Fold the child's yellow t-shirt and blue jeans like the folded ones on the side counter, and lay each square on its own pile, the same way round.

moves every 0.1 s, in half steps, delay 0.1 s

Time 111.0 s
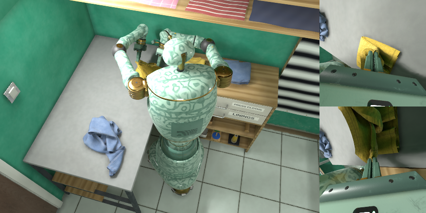C558 R492860556472583451532556577002e574812554 L454859568479583448532556577003e435798533

R506538510494500502500 L504538510494500504500
R504538506494500502500 L504538508496500504500
R500538504494500504500 L502538504494500504500
R500534504 L500534502
R502522502498500502500 L500522500498500502500
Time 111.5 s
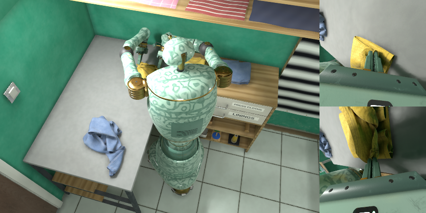C558 R493871559470579447530561573002e572817552 L455870570477579443530561573003e444807536

R500508500498500500500
R500500498
hold
hold
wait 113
R498492492 L498494494498500500500
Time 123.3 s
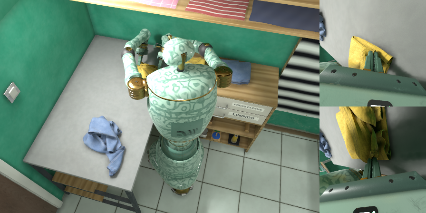C558 R493872559470579446530561573002e571818552 L455871570477579443529561573003e445807536

R497486486498500502500 L494486490496502500500
R495482484496498502500 L493484488
R495482484 L493484486496500502500
R495482486496500502500 L495484486
R497486486 L495484488496500502500
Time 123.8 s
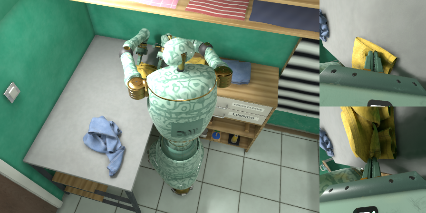C558 R492868555470577444529563572002e572817552 L454868568476577441530564571003e441804535

R497494486496500502500 L495494488
R497504488 L497504488
R496508490 L496508490498500500500
R496508490498500500500 L496508490496500500500
R496508490 L496508490
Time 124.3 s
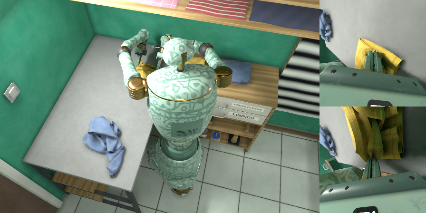C558 R491868552469576442528565570002e572819552 L452868565476576440529565570003e439804535

R496510490498500502500 L496508490498500502500
R497508488498500502500 L497508488498500502500
R496508490 L497508488
R498504494498500500500
hold
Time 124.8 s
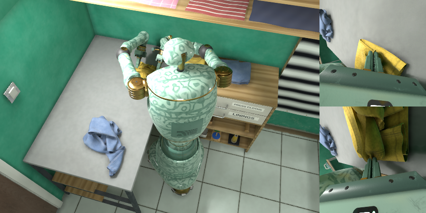C558 R490871550468574441528567569002e572821551 L451870562475575438529567569003e437805534

hold
hold
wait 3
R500496498 L498496498
R500480496504500498500 L498480496502500500500
R498464494508500496500 L496464494506500498500
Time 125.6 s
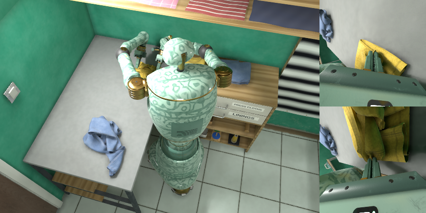C558 R490869550469575441528566569002e572820551 L451868562475575439529566569003e436804534

R498456492508500496500 L496454492508500498500
R498454492508500496500e506480506 L496454492508500498500e470454489
R497454486510500496500 L495454488508498496500
R493454480512500495500 L493452482510498494500
R491452476512500495500 L491452478512500495500
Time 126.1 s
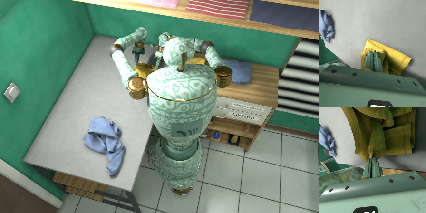C558 R489857547471581449531558575002e573813553 L450856559478581446530558575003e426792529

R491454476512498495500 L491454476512500495500
R489460469512498495500 L487460469512500495500
R484466459514500495500 L484466461512500495500
R482468455514500495500 L482468455514500495500
R484470455514500493500 L482468455514500493500
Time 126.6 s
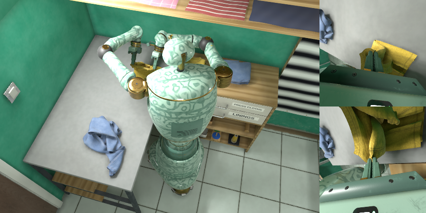C558 R485846538476589460533546582002e570805554 L446846550482589458533546582003e412785518

R484478453514500493500 L482476455514500493500
R482486453514500495500 L480486453512500495500
R480490451514500495500 L480490453514500495500
R480492451514500495500 L480492453514500495500
R482498453512500495500 L482498455510500494500
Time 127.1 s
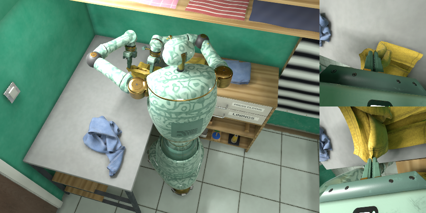C558 R480842525481594473536532588002e561798553 L441842538487595471536532588003e398785502

R484506457508500496500 L484506457506500496500
R486510461506500498500 L484510461506500498500
R487510467504500498500 L485510467504500498500
R500506498500500500500 L500506498498500500500
R515504533494500504500 L515502533492500504500
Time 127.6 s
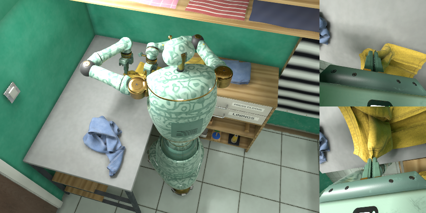C558 R476845517483596478537527589002e555798550 L438844530489596474537528589003e393788493

R524502551488500505500 L524502551490500506500
R524504553488500503500 L524504551492500506500
R520510547488500503500 L520512547490500506500
R518520545488500505500 L518520545488500505500
R520526549486500507500e534536504 L520524547486500505500
